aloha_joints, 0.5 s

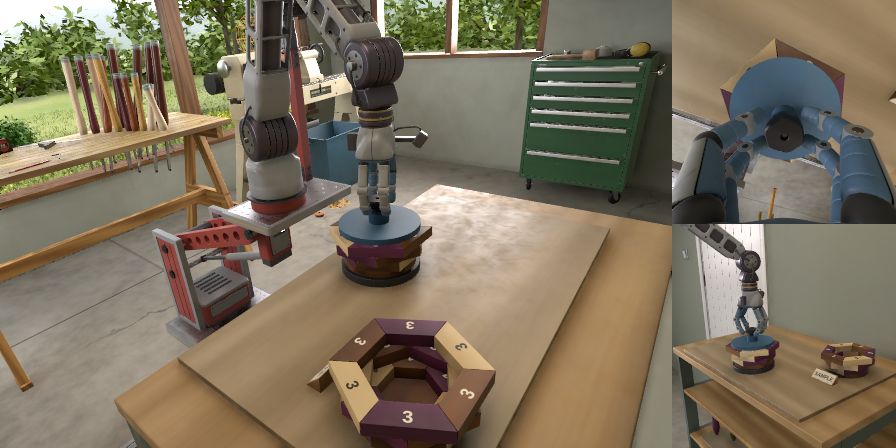R joints 16 15 114 0 52 49, 740 -129 155, -1 0 -100, 42 -91 -1, 39, tips 19 -28 146, 18 28 147, -18 28 147, -18 -27 146. Torso joints 382. Base. Camera 1175 -736 472, -61 67 -43, 76 64 -8
[0.282, 0.265, 1.982, 0.003, 0.902, 0.854, 0.31, 0.019, -0.028, 0.146, 0.018, 0.028, 0.147, -0.018, 0.028, 0.147, -0.018, -0.027, 0.146, 0.382, 0.000, 0.000, 0.000]

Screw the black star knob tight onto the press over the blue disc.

[0.282, 0.265, 1.982, 0.001, 0.907, -0.359, 0.31, 0.019, -0.027, 0.147, 0.018, 0.028, 0.147, -0.018, 0.028, 0.147, -0.018, -0.027, 0.145, 0.382, 0.000, 0.000, 0.000]
